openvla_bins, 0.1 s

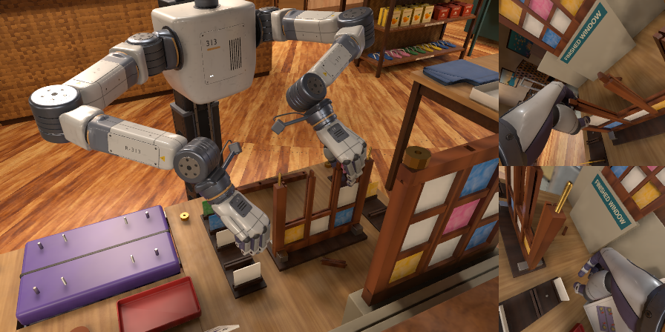R 3 168 729, 1 81 59, 86 29 -42, 4, tips 15 33 124, 15 61 125, 6 43 74, -10 40 66, -22 40 59. L 227 31 815, 31 76 58, -49 -40 78, 3, tips 15 -33 124, 15 -60 126, 6 -43 72, -10 -40 62, -22 -39 58. Base. Camera 719, -3 -80 -60

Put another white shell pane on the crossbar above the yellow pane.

125 126 138 125 137 139 0 129 131 128 129 124 127 128 128 127 129 128 127 128 129 127 130 111 122 128 133 138 9 128 128 128 128 128 128 128 128 129 128 128 129 128 128 128 128 128 128
